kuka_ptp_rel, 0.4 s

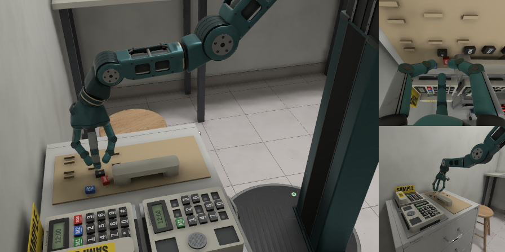R joints -13 36 52 -4 -54 -141, 608 167 61, -6 33 -94, -94 29 17, 28, tips 0 -22 152, 19 11 153, -19 11 152. Torso joints 676. Base. Camera 411 914 696, -4 -81 -58, -100 5 0

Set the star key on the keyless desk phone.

PTP_REL {A1 -0.13, A2 0.97, A3 -6.27, A4 -0.47, A5 5.26, A6 0.72}
